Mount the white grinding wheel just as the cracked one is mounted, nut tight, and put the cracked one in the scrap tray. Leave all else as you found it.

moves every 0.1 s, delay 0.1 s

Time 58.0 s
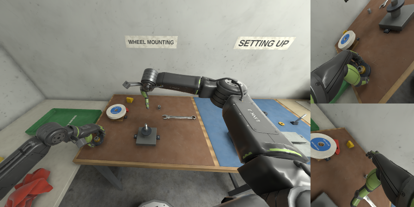C540 R483602376500600500473500596096t515466608i521627609m504628610r487628607l470621588e563555326 L424630326500600500462500408047t515485624i521423625m504422626r488429621l473427610e380596238 E485540

R447500497500493500500
R447501497500492501500
R448507497500492501500
R450512497500493501500
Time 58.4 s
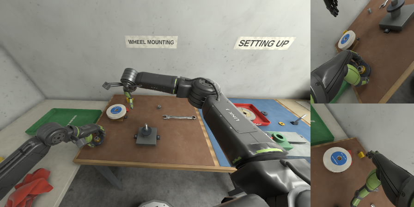C540 R456603375500600500461500592096t515466608i521627609m504628610r487628607l470622587e536556324 L424630326500600500462500408047t515485624i521423625m504422625r487429621l473427610e380596238 E485540

R457516498501494501500
R466518498501495501500
R477515498500496500500
R486510499500497500500
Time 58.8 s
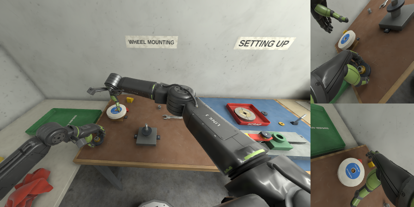C540 R439610374500600500453501588096t515466608i521627609m504628610r487628607l470622587e519560318 L424630326500600500462500408047t515485624i521423625m504422625r487429621l473427610e381596238 E485540

R494504499
R500500499501500501500
hold
hold
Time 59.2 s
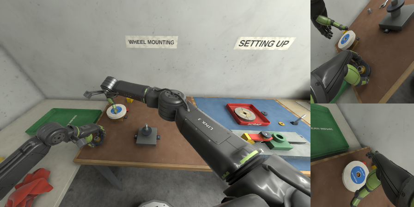C540 R435612374500600500451500587096t515466608i521627609m504628610r487628607l470622587e516561317 L424630326500600500462500408047t515485624i521423625m504422625r487429621l473427610e381596238 E485540

hold
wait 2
R502499499
R504499499
R504499498
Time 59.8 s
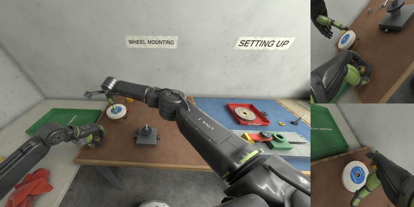C540 R436612375500600500452500587096t515466608i521627609m504628610r487628607l470622587e516561317 L424630326500600500462500408047t515485624i521423625m504422625r487429621l473427610e380596238 E485540

hold
hold
R502507502
R503515504
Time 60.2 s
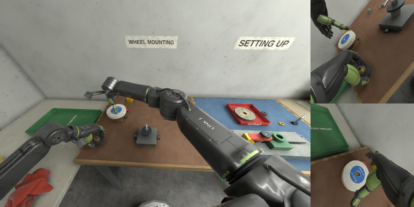C540 R436612374500600500452500587096t515466608i521627609m504628610r487628607l470622587e517561318 L424630326500600500462500408047t515485624i521423625m504422625r487429621l473427610e380596238 E485540

R503523503
R502525502
R502521500
R502513499
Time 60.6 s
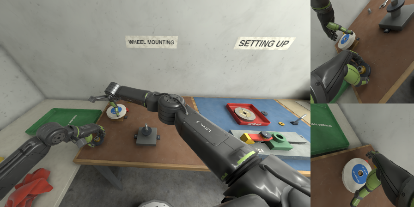C540 R436623376500600500451500587096t515466608i521627609m504628610r487628607l470622587e515567316 L424630326500600500462500408047t515485624i521423625m504422625r487429621l473427610e380596238 E485540

R502506499
hold
R502498498
Rt500501503i500494505m500495505r500494505l502494506
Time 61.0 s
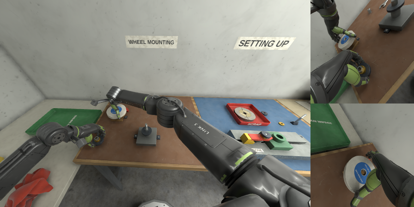C540 R436626377500600500451500587096t515466608i521627609m504628610r487628607l470622587e515568316 L424630326500600500462500408047t515485624i521423625m504422625r487429621l473427610e380596238 E485540

Rt500510508i500488509m500488509r500488509l502489511
Rt500510508i500488509m500488509r500488509l501488510
Rt500510506i500487508m500487508r500488508l500488509
Rt500506504i500494505m500488507r500488507l500491506
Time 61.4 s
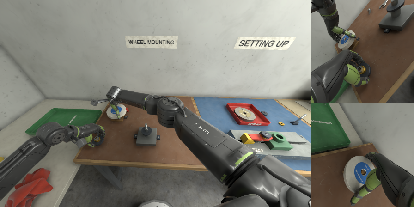C540 R437625376500600500451500587096t515474615i521617617m504617619r487617616l472610598e515568316 L424630326500600500462500408047t515485624i521423625m504422625r487429621l473427610e380596238 E485540

Rt500500501i500497501m500499499r500496503l500500501
Rt500508503i500491502m500498498
Rt501522508i499484504m500496499
Rt502525508i499484504m500493501
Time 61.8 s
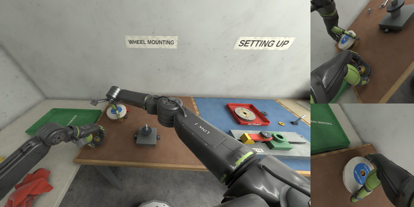C540 R436625377500600500451500587096t515477617i521613619m504614620r487611620l472608600e515568316 L424630326500600500462500408047t515485624i521423625m504422625r487429621l473427610e380596238 E485540

Rt501525507i499481506m500488504r500498501l500498501
Rt501531507i499478508m500486505r500494502l500495503
Lt502476495i498511498m501512497
Ri500478507l500497502
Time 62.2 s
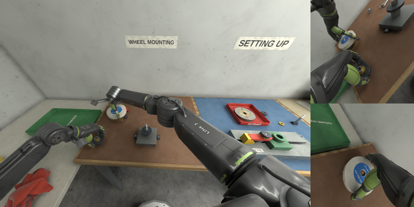C540 R437625377500600500451500587096t515479618i521613620m504613621r487609621l472606601e515568316 L424630326500600500462500408047t515485624i521423625m504422625r487429621l473427610e380596238 E485540

R502500498r501496501
R502494498
R502486498
R501476498t498529506i499476507r500495501
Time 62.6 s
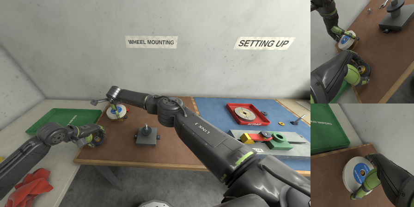C540 R437624376500600500451500587096t516480619i521614620m504613622r487608621l472603603e515567316 L424630326500600500462500408048t516485624i520422625m504422625r487430621l473427610e380596238 E485540

R503468498
R507460495500503500500
R512458491500505500500
R522467484500506500500t496529505r501495501
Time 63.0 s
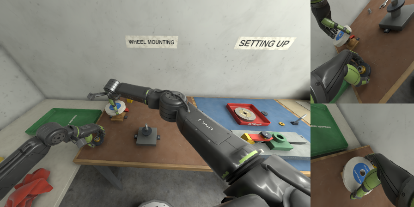C540 R437613376500600500453500588096t517480619i521614620m504613622r487608621l472603603e518561318 L424630325500600500462500408048t516485624i520422625m504422625r487430621l473427610e381596237 E485540

R532480477500506500500
R539490472500506500500e545496514 Lt499476495i500511499
R542494469500506500500t495527505i500475507m501486502r501494502
R542497468500507500500
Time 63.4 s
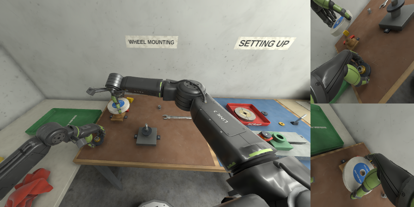C540 R449604367500600500461500592096t516480620i521615620m504613622r487608621l472603603e534555324 L424630326500600500462500408048t516485624i520422625m504422625r487430621l473427610e380596237 E485540

R542497468500506499500
R542498468500506499500r501492502
R542498468500506499500
R541498469499506500500
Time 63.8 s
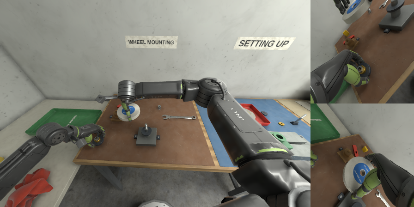C540 R466604353500600501470499595096t515480620i522615620m505613622r487608621l472603603e551554326 L424630325500600500462500408048t515485624i521422626m505422625r487429622l473427610e380596237 E485540

R541498470499506500500
R537498472500505499500
R531498476500504499500
R522500483500504500500
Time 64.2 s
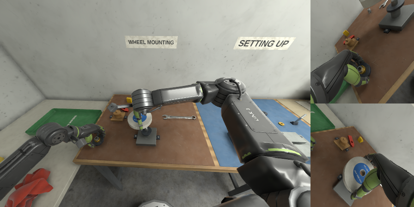C540 R484605339500600501479499598096t515480619i522614620m505613622r488608621l472603603e567554325 L424630326500600500462500408048t515485624i521422626m505422625r487429622l473427610e380596237 E485540

R513503490499503500500t496526505m500487502r501491502
R506503495
hold
R501498499
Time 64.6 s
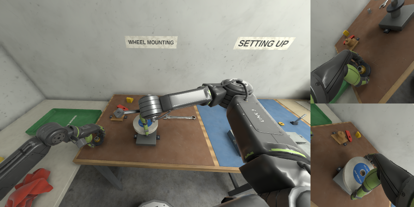C540 R488606335500600500482500598096t515480619i522614620m505613622r488608621l472603603e569554325 L424630326500600500462500408048t515485624i521422626m505422625r487429622l473427610e380596238 E485540

hold
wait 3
R501498500t497525505i498476507r501490503
hold
hold
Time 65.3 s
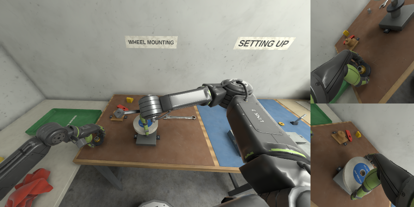C540 R489607336500600499482501598096t515480619i521614620m504613622r487608621l472603603e569555325 L424630326500600500462500408048t515485624i521422626m505422625r487429622l473427610e380596238 E485540

R501498499r501489503
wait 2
R501503499501500500500
R501510500502500501500
R502517500t496524505r501488503
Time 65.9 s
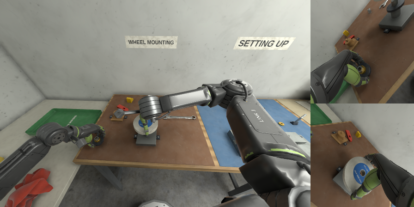C540 R488608336500600500482500598096t515480619i521614620m504613622r487607622l472603603e569556325 L424630326500600500462500408048t515485624i521422626m505422625r487429622l473427610e380596238 E485540

R502520500
R501518499
R501514499
R501511499
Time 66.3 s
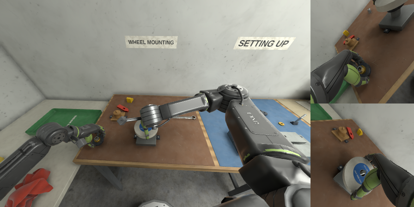C540 R489617336499600501482499598096t515479619i521614620m504612623r487607622l472603603e569561325 L424630326500600500462500408048t515485624i521422626m505422625r487429622l473427610e380596238 E485540

R501512499t497523506i499480506m500491502r501491502
R501507499t498509503i500492503m500496501r501496501
Rt500499500i500501500m500501500r500501500l500501500
Rt500498498i500503498m500503498r500503499l500503498
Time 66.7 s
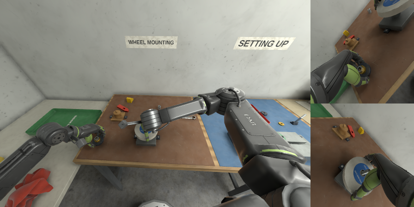C540 R488621336499600501482499598096t515478619i521614620m504613623r487607622l472603603e569563325 L424630326500600500462500408048t515485624i521422626m505422625r487429622l473427610e380596238 E485540

Rt500496497i500504497m500505496r500505497l500505497
Rt500493493i500505494m500511490r501514490l499513490
Rt502491492i500510490m500509493r501511492l499513489
Rt499496496i500510491m500505496
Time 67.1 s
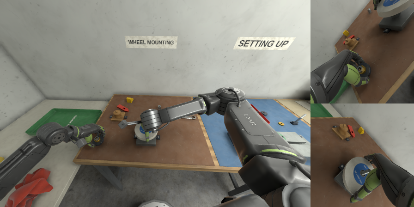C540 R488621336499600501482499598096t515471614i521619617m504621616r487617616l471612597e569563325 L424630326500600500462500408048t515485624i521422626m505422625r487429622l473427610e380596238 E485540

Rt500501500i500503497r500505496l500504496
Ri500498502l500504496
hold
Rt500501501
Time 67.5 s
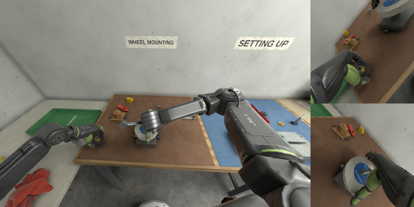C540 R489621336499600501482499598096t515469612i521625612m504624614r488623611l472616594e569563325 L424630326500600500462500408048t515485624i521422626m505422625r487429622l473427610e380596238 E485540

Rl499503497
Ri500499500 L501497499
R501494499 L501490499
R501488499 L501480499
R502479499 L501466500
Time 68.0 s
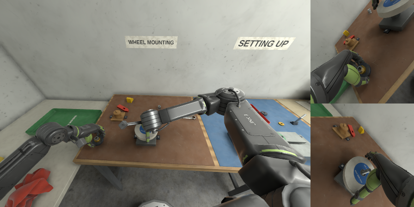C540 R488620336499600501482499598096t515471613i521622613m504624614r488624610l471618591e569562325 L424628326500600500462500408048t515485624i521422626m505422625r487429622l473427610e380595238 E485540

R502471499 L502454500500499500500
R506463503 L506449500
R513459509500501500500 L512450501
R524467519 L526460503
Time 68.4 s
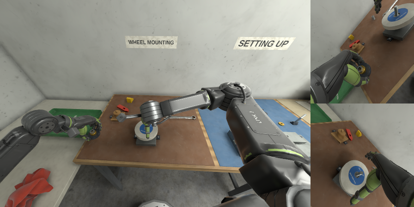C540 R490607337499600501482499598096t515471613i521622613m504624614r488624610l471618591e572554324 L425610326500600500463500407048t515485624i521422626m505422625r487429622l473427610e379589246 E485540

R534480528499501500500 L541475505
R540489533499501500500 L550488507
R541492534 L552495507
R540493533500501500500 L551498506
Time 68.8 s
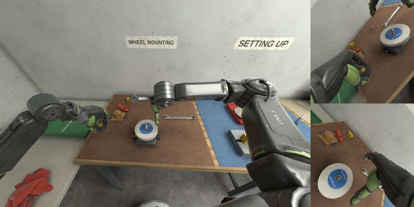C540 R502599348499600500484500599096t515471613i521622613m504624614r488624610l471618591e584552320 L439601328500600500463500407048t515485624i521422626m505422625r487429622l473427610e385589257 E485540

R539492533 L551499506
R538491532500501499500 L550499506
R538492532 L550499506
R534493529500501500500 L550499506
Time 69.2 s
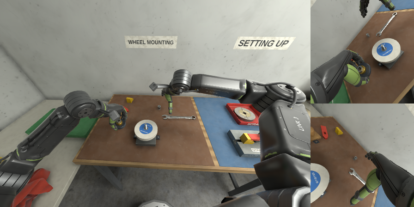C540 R519596363500600500485500599096t515471613i521622613m504624614r488624610l471618591e596552313 L461601331500600500463500407048t515485624i521422626m505422625r487429622l473427610e397590272 E485540

R529494525 L549499506501499500500
R521495518 L544499505
R514496511 L537499503e527493518
R506497504 L524502501e514490511
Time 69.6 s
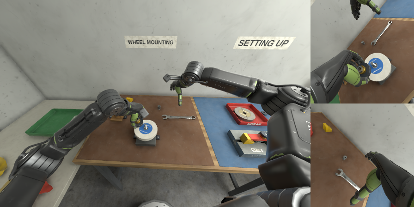C540 R532594374500600500486500599096t515471613i521622613m504624614r488624610l471618591e601553309 L482601334500600500464500407048t515485624i521422626m505422625r487429622l473427610e412590283 E485540

L512505500e505493505
R498498499 L504504500e501497502
hold
hold
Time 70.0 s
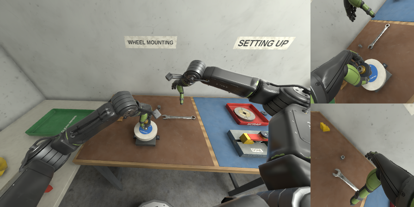C540 R534594376500600500486500599096t515471613i521622613m504624614r488624610l471618591e601553309 L489604335500600500464500407048t515485624i521422626m505422625r487429622l473427610e416587286 E485540

hold
hold
hold
hold
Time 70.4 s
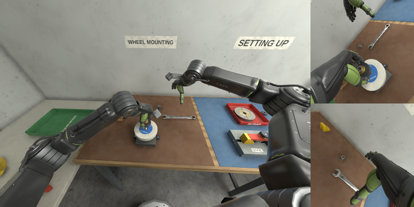C540 R534594376500600500486500599096t515471613i521622613m504624614r488624610l471618591e601552309 L489603335500600500464500407048t515485624i521422626m505422625r487429622l473427610e416587286 E485540

hold
L498498498
R498498498 L497498498
hold
R498498498
hold
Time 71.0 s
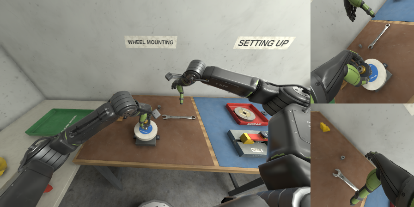C540 R533594376500600500486500599096t515471613i521622613m504624614r488624610l471618591e601552309 L489603335500600500464500407048t515485624i521422626m505422625r487429622l473427610e415587286 E485540

Lt501476495m500511497
L500499498
L500501498
L500503497
L499503498
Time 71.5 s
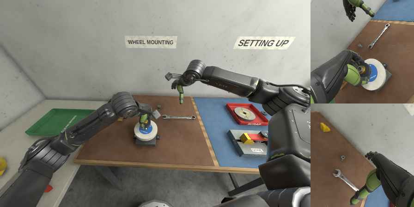C540 R533593376500600500486500599096t515471613i521622613m504624614r488624610l471618591e601552309 L489604335500600500464500407048t515485624i521422626m504422625r487429622l473427610e415588285 E485540

L499503498
hold
hold
L499499499
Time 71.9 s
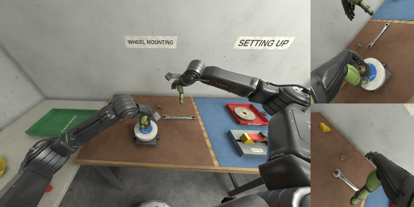C540 R533593376500600500486500599096t515471613i521622613m504624614r488624610l471618591e601552309 L489606334500600500464500407048t515485624i521422626m504422625r487429622l473427610e415589285 E485540

L499503499
L499508499
L500510499
L500511499
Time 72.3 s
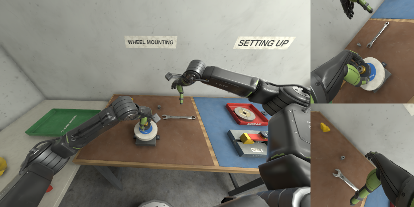C540 R533593376500600500486500599096t515471613i521622613m504624614r488624610l471618591e601552309 L489609335500600500464500407048t515485624i521422626m504422625r487429622l473427610e415590284 E485540

L499511498
L499510498t500482497i500509499m500509499
L499505499t500494500i500503500m500503500
L499501499t500501500i500499500m500499500r500499500l500499500
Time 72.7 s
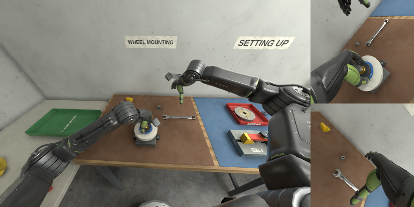C540 R533594376500600500486500599096t515471613i521622613m504624614r488624610l471618591e601552309 L489614335500600500464500407048t515485624i521422626m504421626r487429622l473427610e415593283 E485540

Lt500503500i500497500m500497500r500496500l500496500
Lt500504500i500495500m500495500r500494500l500494500
Lt500508499i500491499m500491499r500486500l500486500
Lt500506500i500494500m500495500r500487500
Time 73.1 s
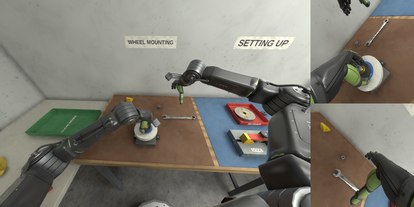C540 R533593376500600500486500599096t515471613i521622613m504624614r488624610l471618591e601552309 L489614335500600500464500407056t515489625i521418626m504418626r487425622l472422610e414593283 E485540

Lt500503500l500492499
L499498498m500501500
L499492499
L498486499t500493500i500504500m500506500r500506500l500505500
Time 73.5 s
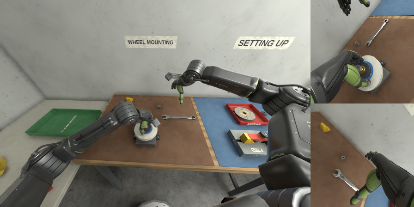C540 R533594376500600500486500599096t515471613i521622613m504624614r488624610l471618591e601552309 L489613335500600500464500407065t515493624i521413626m504414625r487413622l472411609e414593283 E485540

L494484501499500498500t500488500i500510500m500512500r500512500l500512500
L488485503498500496500t500488500i500510500m500512500r500512500l500512500
L482489504498500495500t500489500i500511500m500513500r500512500l500511500
L480494505498500495500t500490500i500513500m500508500r500510500
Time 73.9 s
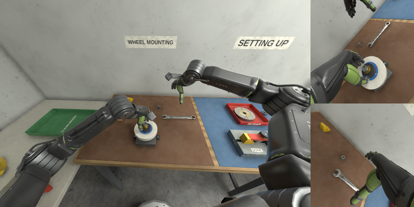C540 R533594376500600500486500599096t515471613i521622613m504624614r488624610l471618591e601552309 L484607336505600498464500407040t515481625i521424626m504427626r487426622l472425609e411591282 E485540

R499499498 L482498504499500496500t500492500i500507500m500506500r500505500l500505500
L486499503499500497500t500497500i500506500m500504500r500504500l500504500
L492498501i500503499m500502499
L497499500500500499500t500495499i499505499m500503499l500502500
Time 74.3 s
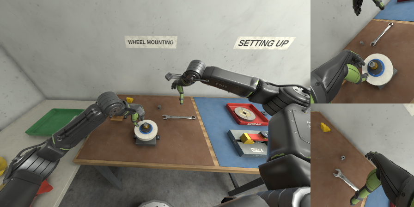C540 R533594375500600500486500599096t515471613i521622613m504624614r488624610l471618591e601552309 L479607338509600496464500407026t515474625i521433626m504433626r487432622l472430609e408591280 E485540

L499499499t500498500i500501500m500501500
hold
hold
hold
L516499484500498500500
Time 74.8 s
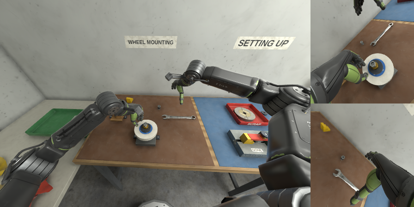C540 R533594375500600500486500599096t515471613i521622613m504624614r488624610l471618591e601553309 L479607338510599496464500407023t515472625i521435626m504434625r487433622l472431609e407591279 E485540

L534499472500496500500
L546499479500495500500
L549499492499497500500
L518499510500496500500i500504499
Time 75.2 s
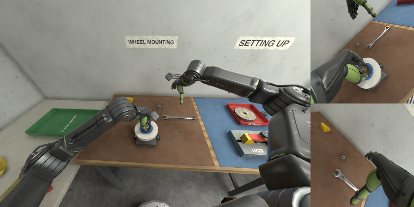C540 R534594375500600500486500599096t515471613i521622613m504624614r488624610l471618591e602552308 L495607331510599497470500405024t515472625i521434626m504433626r487432622l472431609e419592284 E485540

L480499522500496500500i500501499e490494498
L453499515500495500500e469496488
L451500499500495499500e467502482
L481500485501495500500t493497499e487504491
